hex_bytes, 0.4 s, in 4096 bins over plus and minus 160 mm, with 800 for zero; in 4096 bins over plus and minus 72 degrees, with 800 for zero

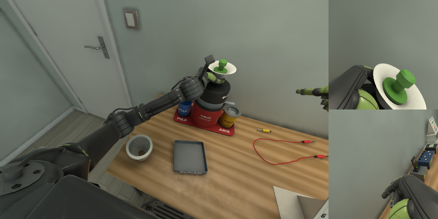R 440 235 290, 4 57 82, 100 0 -5, 32, tips 15 15 124, 15 79 125, 6 44 75, -10 40 66, -21 39 59. L 239 312 494, 90 33 28, 30 1 -96, 52, tips 16 -13 124, 24 -80 126, 7 -80 125, -10 -43 56, -22 -41 51. Base. Head 21 47. Camera 613, 0 73 68, 100 0 0

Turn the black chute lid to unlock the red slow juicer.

800800800800800800AC88008008008008008008008008008008008008008008007FD8047FD99B80C7709BF800800800800800800800800800800800800800800800800800800800800
